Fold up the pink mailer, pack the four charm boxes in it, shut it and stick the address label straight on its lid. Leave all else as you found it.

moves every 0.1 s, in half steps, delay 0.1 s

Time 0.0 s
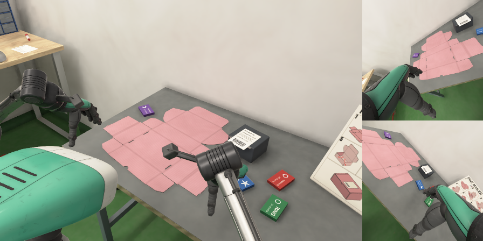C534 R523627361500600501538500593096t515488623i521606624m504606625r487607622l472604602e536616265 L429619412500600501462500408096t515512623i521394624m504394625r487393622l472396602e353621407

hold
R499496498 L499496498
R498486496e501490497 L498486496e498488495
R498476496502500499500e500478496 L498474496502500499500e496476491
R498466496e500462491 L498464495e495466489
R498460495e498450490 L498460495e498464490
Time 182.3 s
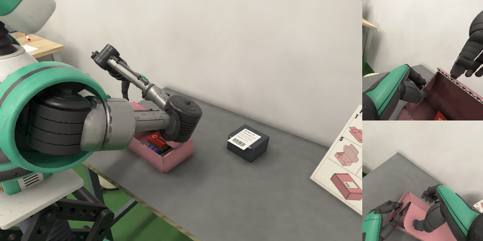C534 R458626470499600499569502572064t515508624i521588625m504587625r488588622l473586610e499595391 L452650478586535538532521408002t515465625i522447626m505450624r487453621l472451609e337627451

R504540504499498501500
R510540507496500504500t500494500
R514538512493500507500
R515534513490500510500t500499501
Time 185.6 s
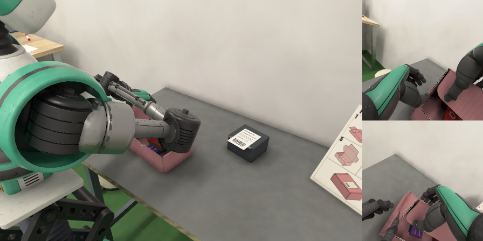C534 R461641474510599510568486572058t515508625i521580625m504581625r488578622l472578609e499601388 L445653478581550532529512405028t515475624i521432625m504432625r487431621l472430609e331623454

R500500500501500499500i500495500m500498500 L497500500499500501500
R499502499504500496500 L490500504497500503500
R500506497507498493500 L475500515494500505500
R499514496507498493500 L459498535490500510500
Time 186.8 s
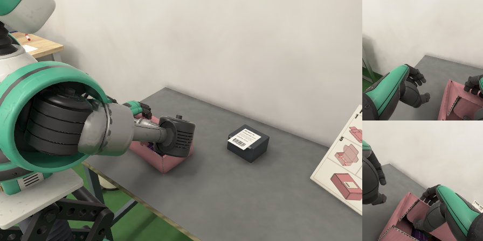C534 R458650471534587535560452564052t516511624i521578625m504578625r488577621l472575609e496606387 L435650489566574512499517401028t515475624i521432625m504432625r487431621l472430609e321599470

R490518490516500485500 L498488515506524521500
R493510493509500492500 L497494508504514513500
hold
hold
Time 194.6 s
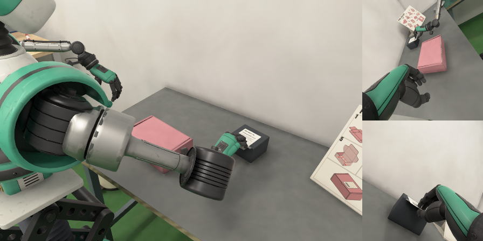C534 R552660450562554557540416537003t515537625i521554626m504555627r488557621l472554610e514599349 L425638497500600500404500526028t515475624i521432625m504432625r487431621l472430609e324579481

Rt501510497i499495498m500496498r500490500
hold
Rr500496500
Rt501510497r500498499
Rt501512496i500494498m500496498r500497499
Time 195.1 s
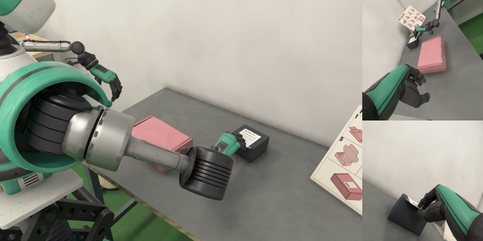C534 R552659450562554557539416537001t515538625i520553626m504554626r487550622l473549610e514599349 L425638497500600500404500526028t515475624i521432625m504432625r487431621l472430609e324579481

Rt501513496
Rt502514495i500493497m501495498r501496498
hold
Rt502515494i499492497
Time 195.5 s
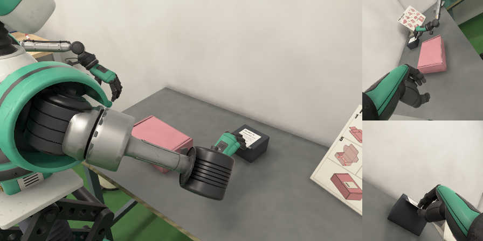C534 R552659450562554557539416537000t515539625i521553625m504554626r487550622l473549610e514599349 L425638497500600500404500526028t515475624i521432625m504432625r487431621l472430609e324579481

hold
R500502500
R499496499
R496488496
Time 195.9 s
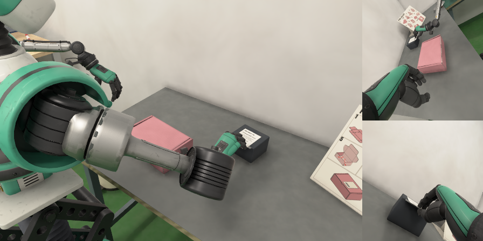C534 R552659450562554557539416537000t515540624i520553625m504553626r487550622l473549610e514599349 L425638497500600500404500526028t515475624i521432625m504432625r487431621l472430609e324579481

R490480493
R481466482
R471448475
R464430468e512458448
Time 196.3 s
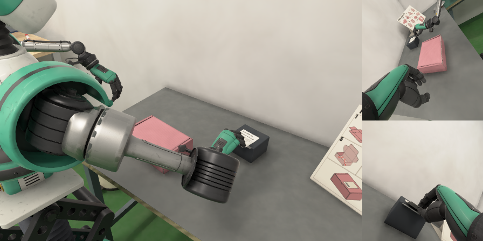C534 R550654447562554557540416537000t515542623i520552625m504553625r488547621l473549610e515597345 L426638497500600500404500526028t515475624i521432625m504432625r487431621l472430609e324579481

R459416465t501511497i500491497e511452441
R449414466e505456441
R436422475e502468452
R421440494500498500500
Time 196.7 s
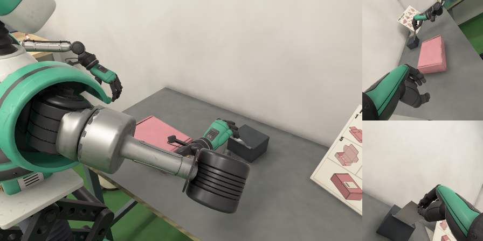C534 R540638440562555557540416537000t515542624i521552626m504553626r488547621l473549610e517588334 L426638497500600500404500526028t515475624i521432625m504432625r487431621l472430609e324579481

R406470516
R396490531501496499500
R392498537e498534559
R392498537500496500500e496534566
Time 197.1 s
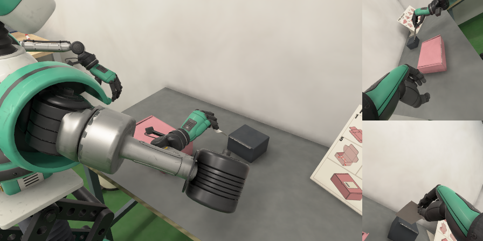C534 R519632444561554558539416538000t515542624i521552626m504553626r488547621l473549610e517591338 L425638497500600500404500526028t515475624i521432625m504432625r487431621l472430609e324579481

R391496536e492538570
R394498533500498500500e485544572
R395496534501498499500e476544574
R401498532500496500500e472540573
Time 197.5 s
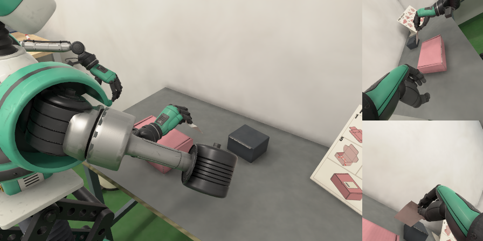C534 R500632450560554559539416538000t515542624i521552626m504553626r488547621l473549610e515597349 L425638497500600500404500526028t515475624i521432625m504432625r487431621l472430609e324579481

R410498529e471536565
R424500524500498500500e471532554
R440498520e473524544
R460498513500498500500
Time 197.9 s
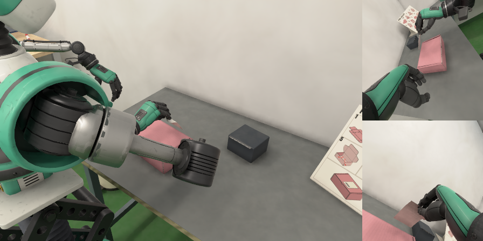C534 R482631456559554560538416539000t515542624i521552626m504553626r488547621l473549610e509605362 L425638497500600500404500526028t515475624i521432625m504432625r487431621l472430609e324579481

R481498506
hold
R500500500
hold
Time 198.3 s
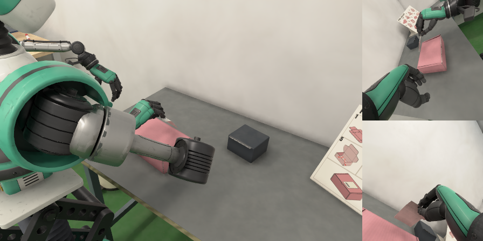C534 R479631457558555560538416539000t515542624i521552626m504553626r488547621l473549610e507606366 L425638497500600500404500526028t515475624i521432625m504432625r487431621l472430609e324579481

hold
Lt515495500i501489501m499495502r500499501
Lt539476493i502464497m499477505r499487503l499495500
Rt501510496i499490495 Lt549457478i504445486m499445498r497461499l495484498
Lt534443462i505442473m500431482r497445489l490462488
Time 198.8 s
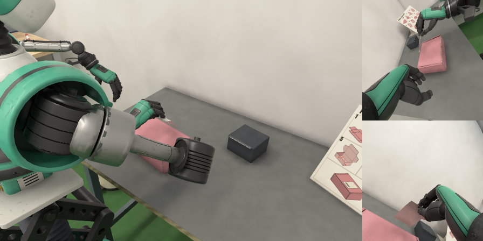C534 R479631457558555560538416539000t515542624i521552626m504553626r488547621l473549610e507606366 L425638497500600500404500526036t544462622i523407625m504416629r487422624l471426609e324579481

Lt502443456i503465478m501443472r496442474l490459481
Lt489463471i501486489l494472483
Lt492484486i500493493m501490490r499484486l498488490
Lt493495497m500497497r500496495l499493493
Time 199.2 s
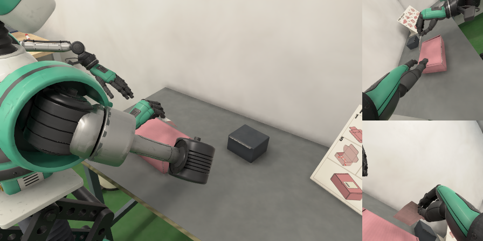C534 R479631457558555560538416539000t515542624i521552625m504553626r488547621l473549610e507606366 L425638497500600500404500526031t563401577i526361602m504350605r482359602l461385593e324579481

R500502500 L503502500500502500500l499495495
R499510499 L514510498499506499500
R497520497 L528520495499510496500
R496528496 L540526493499514493500
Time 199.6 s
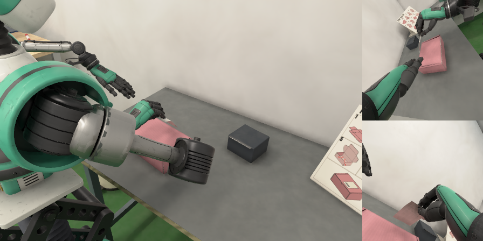C534 R479632457558555560538416539000t515542624i521552625m504553626r488547621l473549610e506607366 L426639497501600500404501528030t556396574i526356597m504347602r482355598l460377586e325580481

R496530496 L546530493497518491500
R495526494 L551532493497520491500
R490522490 L555536492497520491500
R488522487 L557538491499520490500e556548508
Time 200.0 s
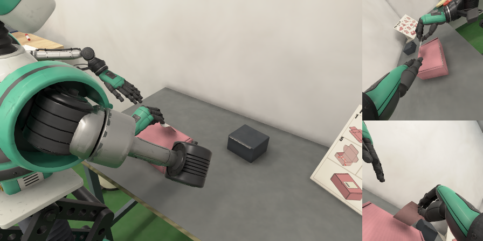C534 R478638456558554560538416539000t515542624i521552625m504553626r488547621l473549610e505609365 L435645495506600497408506539030t556396574i526356597m504347602r482355597l460377585e333591483

R485524484 L555538492499520490500
R485530484e484526485 L554534494499520490500
R484534482e481528482 L551532493497518491500
R485538484 L547530492497516491500
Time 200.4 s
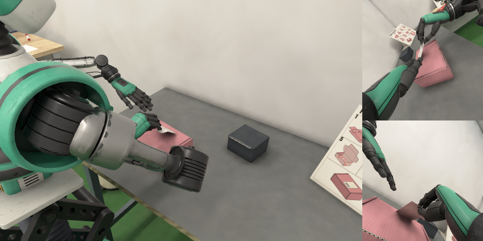C534 R475643453558555560538416539000t515542624i521552625m504553626r488547621l473549610e503613364 L447652494511599495415512551030t556396574i526356597m504347602r482355597l460377585e345600484

R486536488 L540526493499514493500
R493524493 L526516495499510496500
R497510497 L510506499500504497500
hold
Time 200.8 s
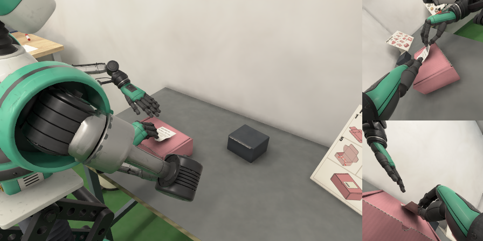C534 R473650451558555560538416539000t515542624i521552625m504553626r488547621l473549610e499617362 L455658492515599491421517560030t556396574i526356597m504347602r482355597l460377585e354606483

hold
hold
R500502503500504500500
R498504507500510500500e481518504
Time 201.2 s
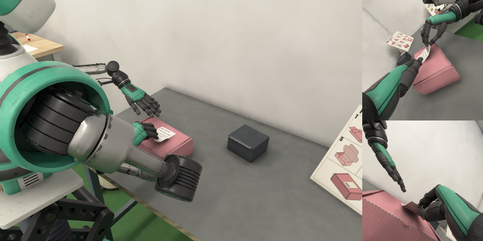C534 R472650451558555560538416539000t515542624i521552625m504553626r488547621l473549610e499617362 L455658493516598492422518560030t556396574i526356597m504347602r482355597l460377585e354606483

R497506508500512500500e473524503
R498506507500512500500e472524502
R498506504500508500500
R499508501e485516492
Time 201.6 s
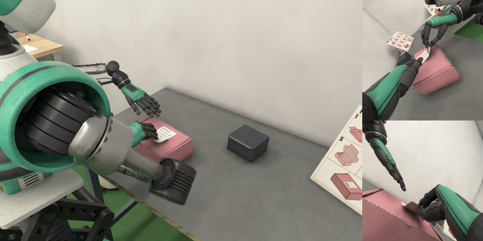C534 R472651452563555556541416536000t515542624i521552625m504553626r488547621l473549610e495621363 L455658493516598492422517560030t556396574i526356597m504347602r482355597l460377585e354606483

R499508499
hold
R500500500501500499500t501509497m500494498
hold
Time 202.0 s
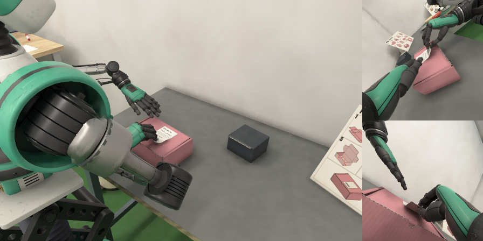C534 R472652452563555555541416536000t515542624i521552625m504553626r488547621l473549610e493623362 L455658492516598492422517560030t556396574i526356597m504347602r482355597l460377585e354606483

hold
R500502500 L515502489
R500504500e493508490 L528506477
R500506500e489512485 L537510469
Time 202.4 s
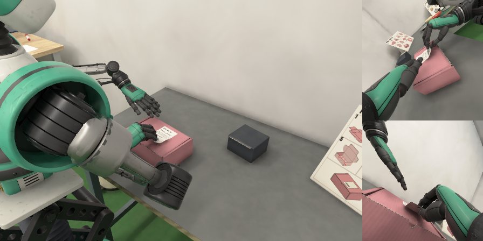C534 R472652452564554555541416535000t515541624i521552625m504553626r488547621l473549610e492623362 L457658491516598492422518560030t556396574i526356597m504347602r482355597l460377585e356607483

R500508500e489510485 L535514470
R500508500e495506491 L532516473
L529520476
R501506501 L526524478
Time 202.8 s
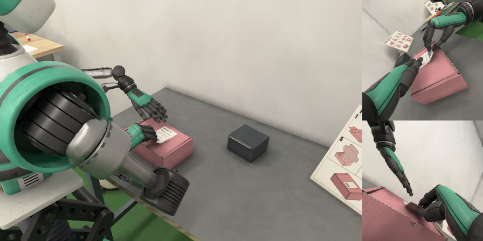C534 R472653452564554555541416535000t515541624i521551625m504553626r488548621l473549610e491625360 L463661486515598492422517560030t556396574i526356597m504347602r482355597l460377585e360609482

Ri499492497m500496498r501497498 L520526484
L512530489
L503530497
L500526500
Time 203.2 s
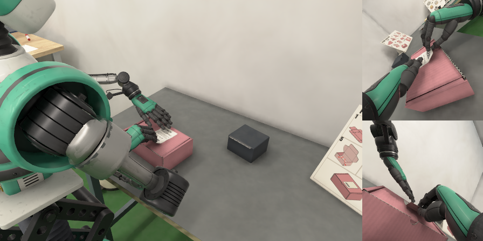C534 R472654452564554555541416535000t515541624i521551625m504552626r488549621l473549610e491625360 L467666482515598492422517560030t556396574i526356597m504347602r482355597l460377585e364612481

L499522501
L499516501
L500512500
L500508500i501501501m500504505
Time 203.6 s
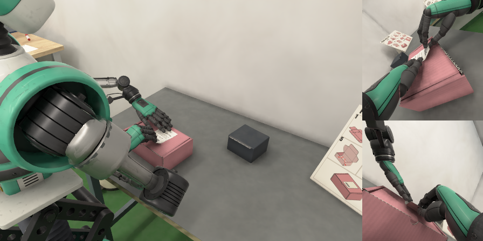C534 R472654452564554555541416535000t515541624i521551625m504552626r488548621l473549610e491625360 L467670482517598491422519559032t556396574i526355596m504344598r482354596l460377585e364613479

Lm500505506r500501502
R503500500 Li501502502
Rt500505498i499496498m500498499r500499499 Lm500506507r500502502
R503498500t499500500i500499500m500499500r500501500 Lm500507507r500502502
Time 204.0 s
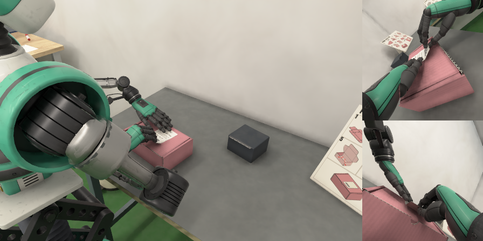C534 R472654452564554555541416535000t515541624i521551625m504552626r488548621l473549610e491625360 L467670482518598491422520559032t555396574i527356596m505344599r482354596l460377585e364613479

R500494500t500499500i500501500m500501500l500501500 Li501502502m500507508
R497492497t500498500i500502500m500502500r500502500l500502500 Li501502502
R493490493t500498500i500503500m500503500r500503500l500503500 Lm499506507r500502502
R486488488t500497500i500503500m500503500r500503500l500504500e495506488 Li500502503m499507508
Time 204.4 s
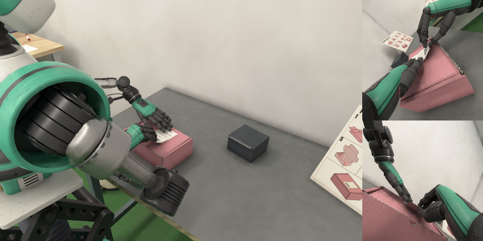C534 R472653452564554555541416535000t515539624i521553625m504553626r488550621l473550609e491625360 L468670482518598491422520559031t555396574i527356596m505345599r482355597l460377585e364613479

R478486482t500491500i500509500m500510500r500509500l500511500e487512480 Lm498508509
R468486475t500484499i500513500m500513499r500514501l499515500e480518472
R473490459496494504500t499480498i500515500m500513499r500518501l500516500e489514450 Li499502502m498508509
R492494445490484512500t500483498m500510499r500513501e520492424 Li499501501
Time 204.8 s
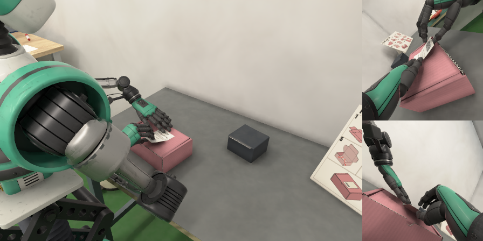C534 R467651448563555555541416536024t515526624i521564625m504565625r488562621l472564610e488628353 L468669482518598490423520560030t555396574i528356597m506345601r483355597l460377585e364613479

R519504441484482518500t500488499m500505500l500509500e543470420 Li499502501m497509509r500501502
R540514452479490522500r500503500e546462435 Li499501501
R549526471476498525500t500498500i500501500e537464455
R550534489475502523500t498502500 Lr500502502
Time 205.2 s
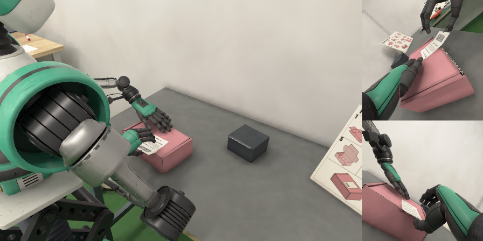C534 R469652438552566554546425548045t517512623i521572625m504572625r488572622l472574610e495623342 L468669482518598490422520560030t555396574i527357597m505346601r482355598l460377585e364613479

R544536500479500519500t496504501 Lm498509510
R532534508t495506501
R519526509t494506501 Lm500510510r500501501
R508520509t499506501
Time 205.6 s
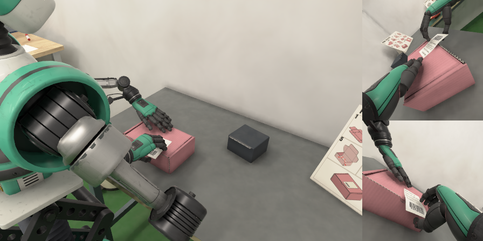C534 R477659437542579545555438557042t515515624i521572625m504572625r488573622l472575610e499618337 L468669482518598491422520560030t555396574i526357597m503345601r482355598l460377585e364613479

R504512507 Lm501510510
Rt502503500 Lr501501501
Li501501501
R501506501 Lr501501500
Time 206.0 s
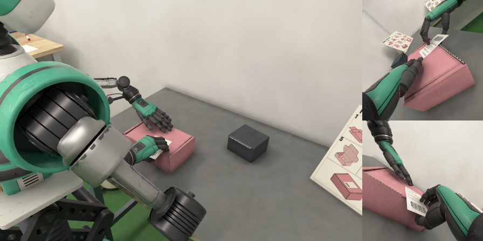C534 R478661438543578545555438556037t514521624i521572625m504573625r488573622l472575610e499619338 L468669482518598491422520559030t555396574i526357597m503346601r482355598l460377585e364613479

Li501500501m502510511
R500506500499500499500t500502500i500501500m500501500r500498500l500498500 Lm502511511
R497502497507492493500t500507499i500497500m500499500r500495500l500495500 Lr501502502
R493498493516482488500 Li500503503r500501502
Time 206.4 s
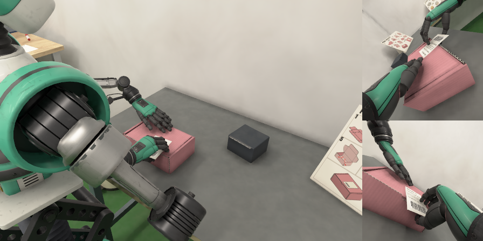C534 R478661438543578545554437556037t515522624i521573625m504573625r488573622l472575610e499619338 L468669482518598491422520559030t555396574i527356597m503346601r483356597l460377585e364613479

R486496488520478487500t500505499m500498500 Li499504504
R479496486519480488500t500504499i500497499m500497500r500502500l500502500 Li499502502m501511511r500502502
R476498489517484487500t500495501i500501500m500498500 Li500499499r500500501
R478498491517484487500 Lm502511511
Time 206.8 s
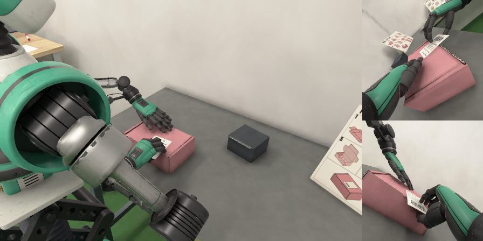C534 R475660436543566561540425553026t515529623i521569625m504571625r488570622l472572610e499617334 L468669482518598490422520559029t555396574i527358598m504346602r483356598l460377585e364613479

R479498489516484488500e504496499 Li500499498r500499500
R482498489515484489500 Li500500499
R489498494510490493500 Lm502512512
R496500498 Lr500504504
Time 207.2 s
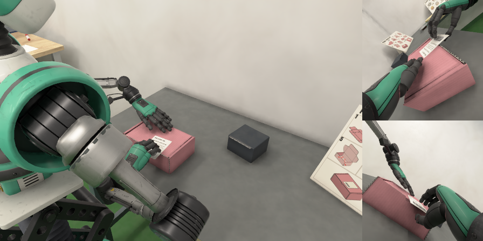C534 R472659434542557571529418549032t515523624i521571625m504570625r488571622l472573610e500617333 L468669482518598490422520559030t555396574i527357597m504346601r483355598l460377585e364613479

Lr499500499
hold
Lr499499497
Lr499499497
Lr499499496
hold
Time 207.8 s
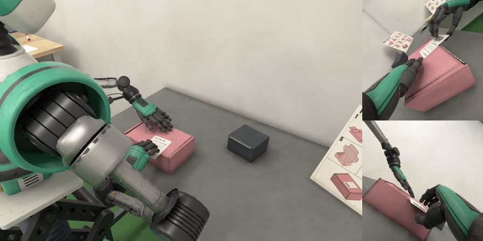C534 R471659434541555573527416548032t515523624i521571625m504570625r488571622l472573610e500617333 L468669482518598490422520559030t555396574i527357596m504347602r483356599l460377585e364613479

R500498503 Lr499502499
Lm502512512r500500501
R501500501 Lr500499501
hold
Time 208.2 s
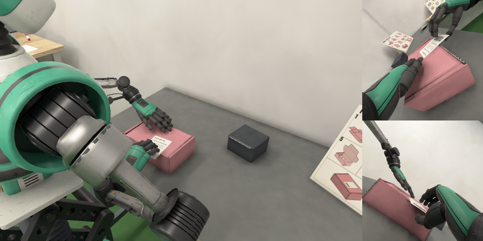C534 R471659434541555573527416548032t515523624i521571625m504570625r488571622l472573610e500617333 L468669482518598490422520559030t555396574i527357596m504346601r482356597l460377585e364613479

hold
Rt500505500i500496500m500496500r500495500l500495500 Lm502513513
hold
Rt500505500i500496500m500496500r500495500l501495500
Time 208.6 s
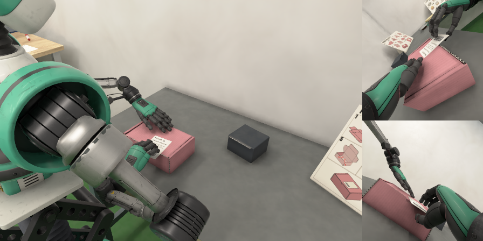C534 R471659434541555573527416548026t515527624i521568625m504567625r488567622l472569610e500616333 L468669482518598490422520559030t555396574i527357596m504346601r482355597l460377585e364613479

Rt500504500i500496500m500496500r500495500l501494500
Rt500504500i500496500m500496500r500495500l500494500
Rt500504500i500496500m500496500r500494500l500494500
Rt500504500i500496500m500496500r500494500l500494500 Lm502514513
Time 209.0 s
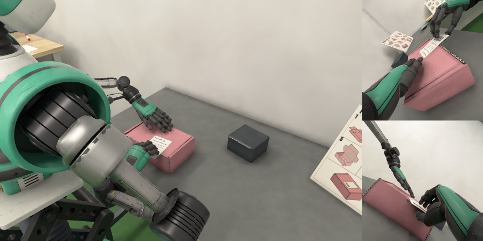C534 R471659434541555573527416548016t515531624i521563625m504562625r488561622l472562610e500616333 L468669482518598490422520559030t555396574i527357596m504346601r482355597l460377585e364613479

Rt500504500i500496500m500496500r500494500l500494500
Rt499504500i500496500m500496500r500494500l500494500
Rt499504500i500496500m500496500r500494500l500495499
Rt500504500i500496500m500496500
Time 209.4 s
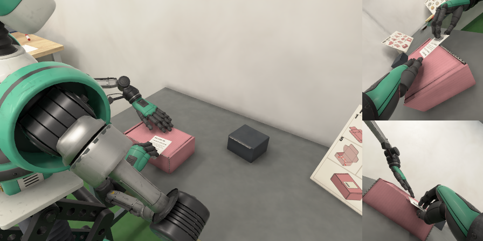C534 R471659434541555573527416548007t515536624i521558625m504557625r488553622l472554609e500616333 L468669482518598490422520559030t555396574i527357596m505346602r482355597l460377585e364613479

Rt500505500i500495500m500496500 Lm501514513
Rt500506500i500495500m500495500r500499499
Rt500503499i500499500m501500500r500498499l500499500
Rt501507497i500498498m501499498
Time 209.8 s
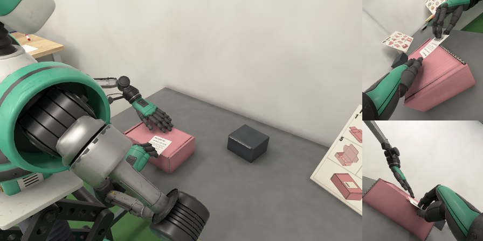C534 R471659434541555573527416548004t514537626i521555626m504555626r488552622l472553609e500616333 L468669482518598490422520559030t555396574i527357596m504347602r482355597l460377585e364613479

R501502504500500500500t501511496i499495498m500497498
Rt501512496i499494498r500498499 Lm502514513
hold
R501502501i500494498m500496499r501497499
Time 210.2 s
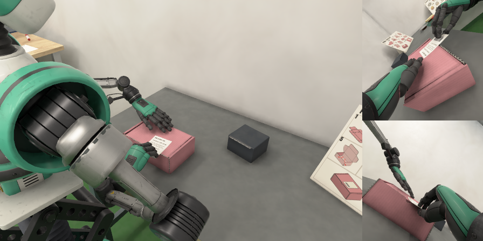C534 R471659434542554573526416547000t514540624i521555626m504555625r487552622l472552609e500617333 L468669482518598490422520559030t555396574i527357596m504347602r482355597l460377585e364613479

Rm501496498
Rt502508497i500494497
hold
hold
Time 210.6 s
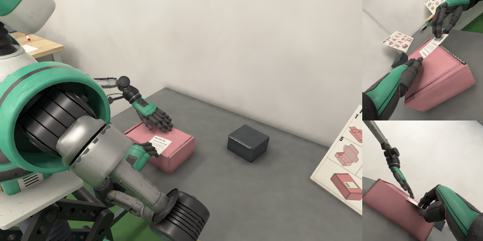C534 R471659434542554573526416547000t515540624i521555625m504555625r488552622l472552609e500616333 L468669482518598490422520559030t555396574i527357596m504347602r482355597l460377585e364613479

hold
hold
hold
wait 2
R500498503
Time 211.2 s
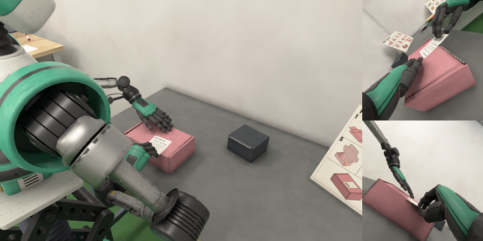C534 R471659434542554573526416547000t515540624i521555625m504555625r488552622l472552609e500616333 L468669482518598490422520559030t555396574i527357596m504347602r482355597l460377585e364613479

R500492503t501510497i499494498m500496498
R501482504
R501476504t501509497 Lm502514513
R503466509r500497499
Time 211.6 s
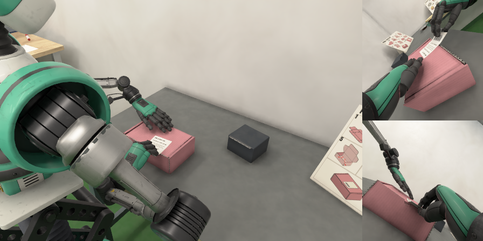C534 R471656435541554573526416547000t515542623i521554625m504554624r488551622l472552609e501616333 L468669482518598490422520559030t555396574i527357596m504347602r482355597l460377585e364613479

R505458512
R507450513
R506446516
R508444517e515482505
